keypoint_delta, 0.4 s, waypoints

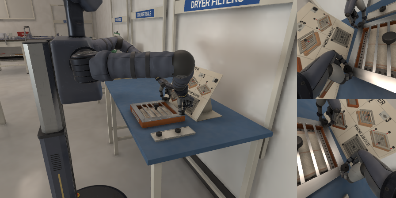R 196 470 1030, -1 100 0, 54 0 84, 13, tips 17 27 124, 15 66 125, 7 45 63, -10 43 56, -22 41 51. L 119 470 1247, -1 100 1, -88 -1 47, 13, tips 17 -27 124, 16 -65 125, 7 -45 63, -10 -43 56, -22 -42 51. Base. Camera 1388, 0 36 93, 100 0 0

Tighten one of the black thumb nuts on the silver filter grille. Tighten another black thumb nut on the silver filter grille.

R499499501502500517500500484t503521493i504478492m500500501r500501500l500500500 L499499501520500498485500498t500473491i503524491m500501500r500500500l500500500
